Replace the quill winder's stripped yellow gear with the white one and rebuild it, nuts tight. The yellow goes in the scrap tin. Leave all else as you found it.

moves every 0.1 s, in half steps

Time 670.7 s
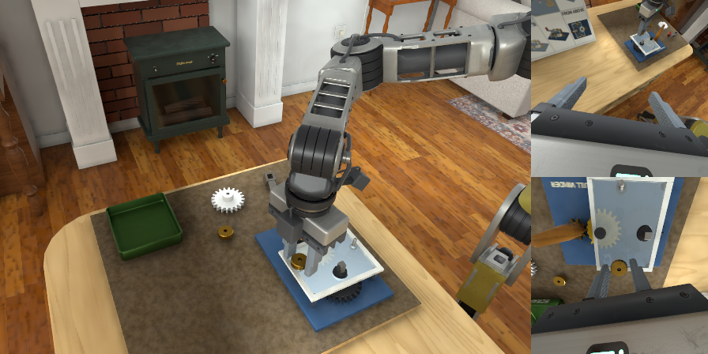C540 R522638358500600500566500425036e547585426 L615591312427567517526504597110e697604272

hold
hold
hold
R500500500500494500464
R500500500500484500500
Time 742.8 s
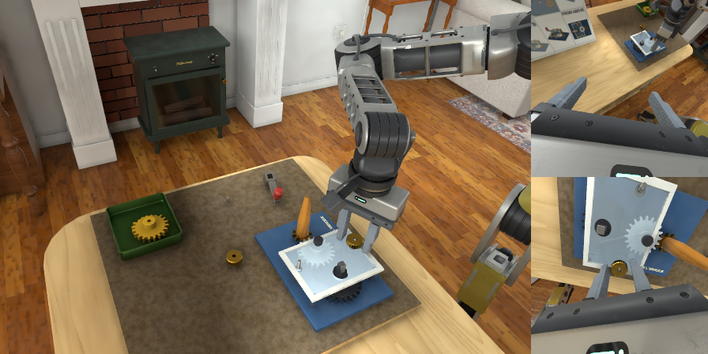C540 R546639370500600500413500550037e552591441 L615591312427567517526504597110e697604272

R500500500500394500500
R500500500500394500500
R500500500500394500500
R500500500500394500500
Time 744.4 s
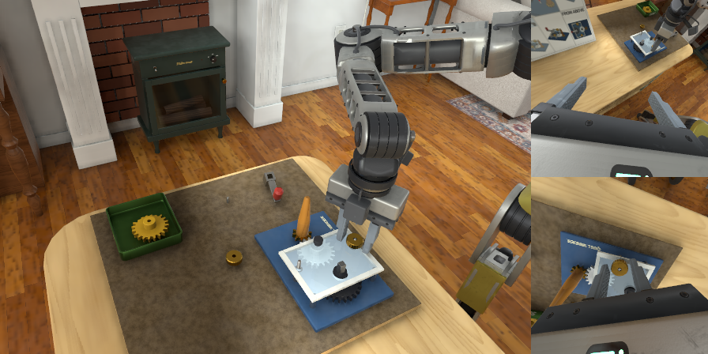C540 R546639370500600500588500453037e551587442 L615591312427567517526504597110e697604272

R500500500498436501500
hold
hold
hold
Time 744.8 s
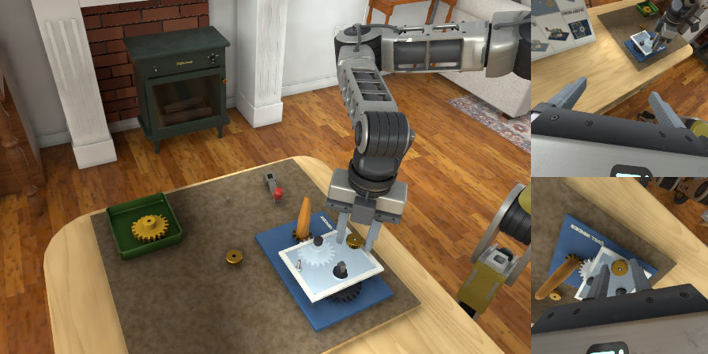C540 R546639370500600500595500470037e551586442 L615591312427567517526504597110e697604272

R500500500500516500464e498492501
R500500500500536500500
R498498501500566500500
R498500501502590499500
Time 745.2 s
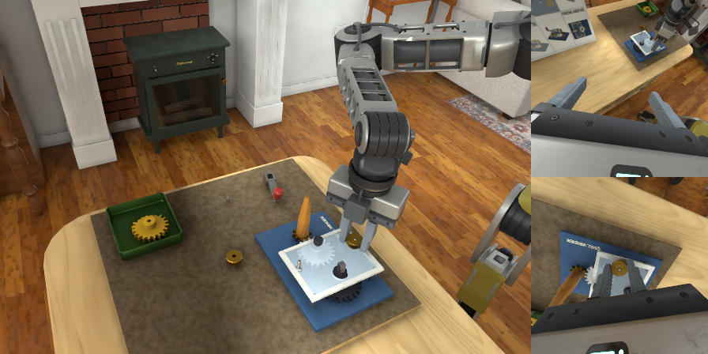C540 R546639370500600500579500438027e551585442 L615591312427567517526504597110e697604272

R498500501502602499500
R498500501500606500500
R498500501500608500500
R498500501500608500500
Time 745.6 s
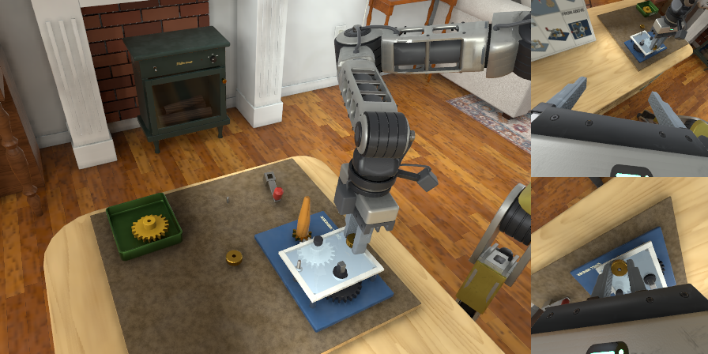C540 R546639370500600500512500401027e551587442 L615591312427567517526504597110e697604272

R500500500500606500500
R500500500500606500500
R500500500500606500500
R500500500500606500500
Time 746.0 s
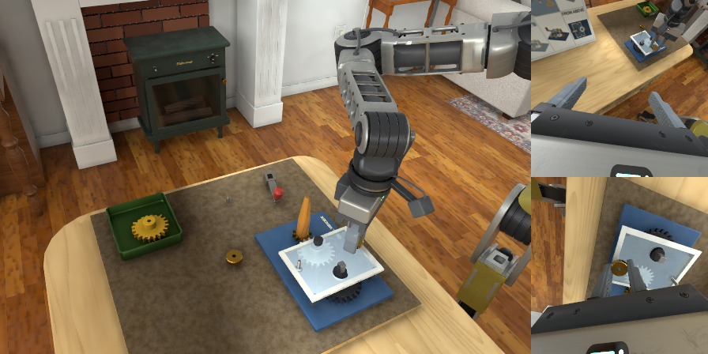C540 R546639370500600500446500416027e551588442 L615591312427567517526504597110e697604272

R500500500500606500500
R500500500500606500500
R498500501500606500500
R498500501500606500500
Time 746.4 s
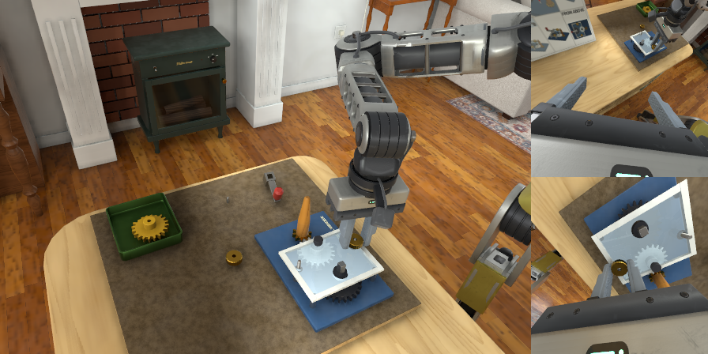C540 R546639370500600500402500479027e552589442 L615591312427567517526504597110e697604272

R498500501500606500500
R497500499499606498500e500500500
R497500499499608498500
R497500499500608500500
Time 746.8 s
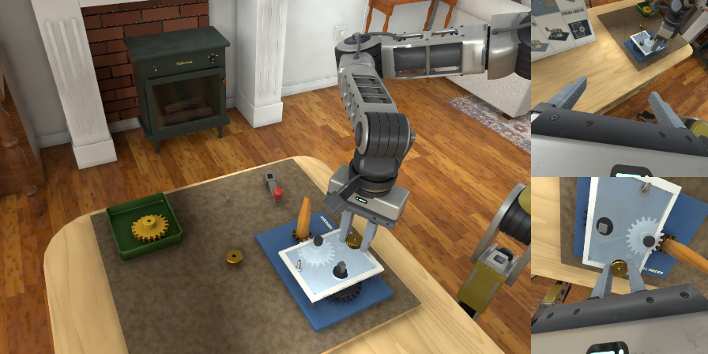C540 R546639370500600500422500563027e552590442 L615591312427567517526504597110e697604272

R497500499500606500500
R498500501500606500500
R498500501500606500500
R498500501500606500500
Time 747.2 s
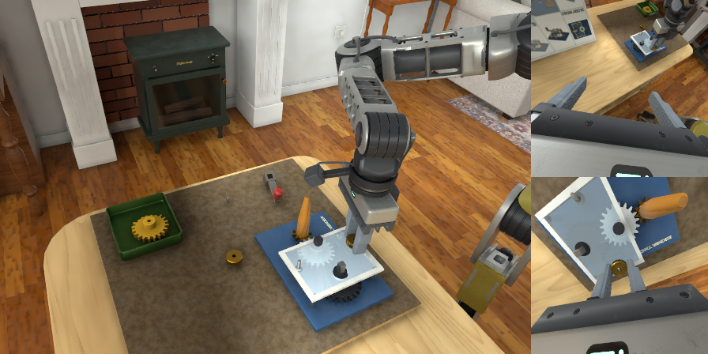C540 R546639370500600500489500599027e552592442 L615591312427567517526504597110e697604272

R498500501500600500500
R498500501500592500500
R498500501500580500500
R500500500500570500500
